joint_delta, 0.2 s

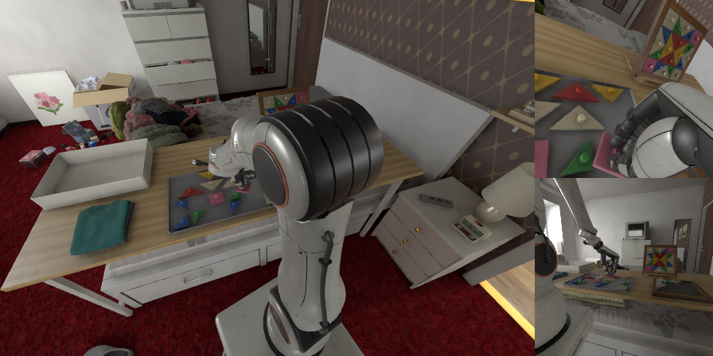R joints 0 4 129 -69 37 86, 565 -89 95, 4 -2 -100, 68 -74 4, 5, tips 21 53 177, 34 79 179, 9 79 178, -14 59 86, -30 57 77. Torso joints 460. Base. Camera 11 116 728, 60 -35 -72, -50 -86 0

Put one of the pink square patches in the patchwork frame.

R547504497488536515496t501505499i499496499m500498499r500500500l501500500 B500500500
